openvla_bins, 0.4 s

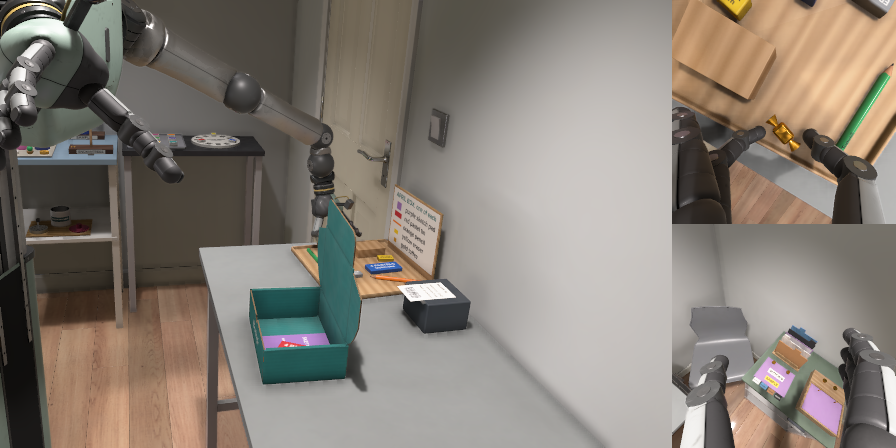R -195 -59 496, 52 74 -43, -55 -10 -83, 126, tips 0 -75 145, 23 74 147, 0 74 147, -23 74 147. L -14 57 1764, 13 98 17, -67 21 -71, 42, tips 0 31 145, 23 -99 132, 0 -29 146, -23 -103 129. Base. Camera 695, 8 -93 -35

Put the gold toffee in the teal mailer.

128 128 128 128 128 128 255 128 128 128 128 128 128 128 128 128 128 128 128 128 128 128 128 128 128 80 128 125 128 128 128 128 128 130 128 128 128 128 128 128 128
